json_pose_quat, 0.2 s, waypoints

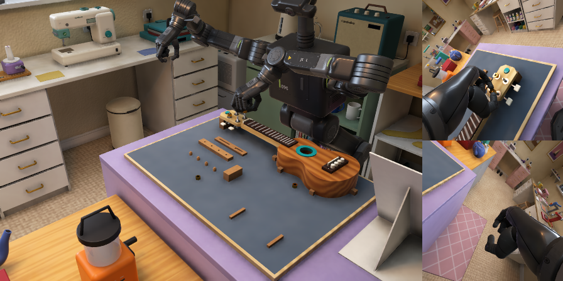R 424 -386 179, 0 0 -100, 100 0 0, 10, tips 18 29 107, 18 65 107, 6 44 74, -10 40 66, -22 39 59. L 395 28 92, 3 -2 -100, -87 50 -4, 3, tips 18 -34 106, 18 -58 108, 7 -45 63, -10 -42 56, -22 -42 51. Base. Camera 1245 870 686, -55 -66 -51, -77 64 -1
{"right": {"position": [0.424, -0.386, 0.179], "rotation": [0.000, -0.705, -0.709, -0.001], "gripper": 0.010, "thumb": [0.018, 0.029, 0.107], "index": [0.018, 0.065, 0.107], "middle": [0.006, 0.044, 0.074], "ring": [-0.010, 0.040, 0.066], "little": [-0.022, 0.039, 0.059]}, "left": {"position": [0.395, 0.028, 0.092], "rotation": [0.008, -0.500, 0.866, -0.017], "gripper": 0.003, "thumb": [0.018, -0.034, 0.106], "index": [0.018, -0.058, 0.108], "middle": [0.007, -0.045, 0.063], "ring": [-0.010, -0.042, 0.056], "little": [-0.022, -0.042, 0.051]}, "base": [0.000, 0.000, 0.000]}

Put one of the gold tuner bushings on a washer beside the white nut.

{"right": {"gripper": 0.011, "thumb": [0.018, 0.029, 0.106], "index": [0.017, 0.065, 0.107], "middle": [0.006, 0.044, 0.073], "little": [-0.021, 0.039, 0.059]}, "left": {"position": [0.395, 0.028, 0.088], "gripper": 0.000, "thumb": [0.018, -0.039, 0.104], "index": [0.019, -0.052, 0.105], "ring": [-0.011, -0.042, 0.057]}}
